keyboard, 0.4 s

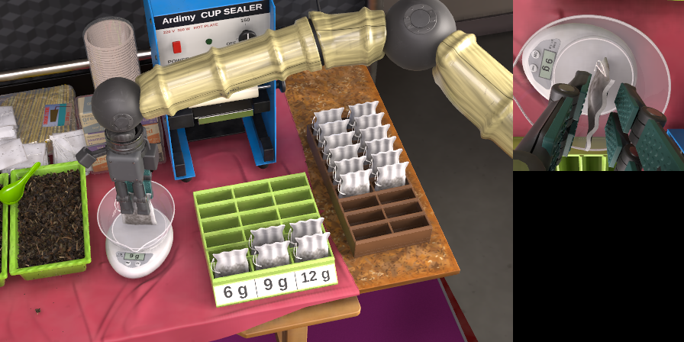R -239 1165 983, -1 100 0, 8 0 100, 26. Base. Camera 1274, -2 74 67, 100 2 0

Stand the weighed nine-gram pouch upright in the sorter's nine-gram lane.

> a1 f1 s1 x20
